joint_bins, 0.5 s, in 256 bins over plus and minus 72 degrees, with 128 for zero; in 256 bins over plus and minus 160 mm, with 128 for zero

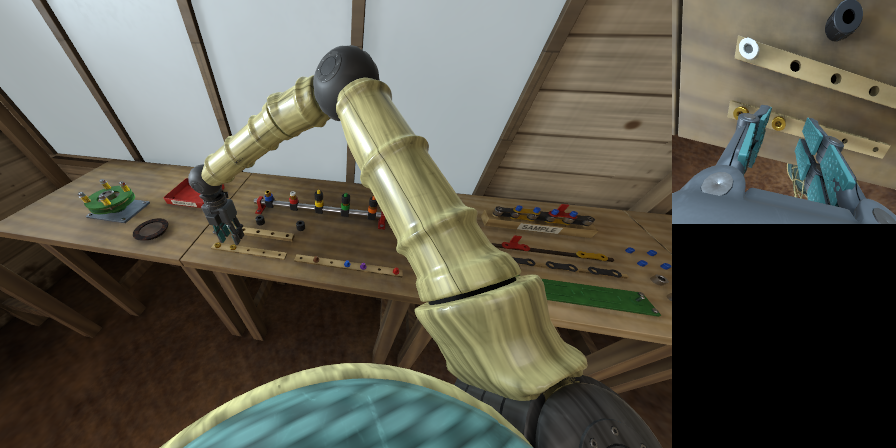R joints 115 3 44 83 128 55 89, 801 93 67, 0 0 -100, -54 -84 0, 44. Torso joints 662. Head -22 43. Camera 127 -31 666, 67 -28 -69, -38 -93 0

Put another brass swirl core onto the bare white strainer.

126 127 128 128 127 126 129 100 128 128 128
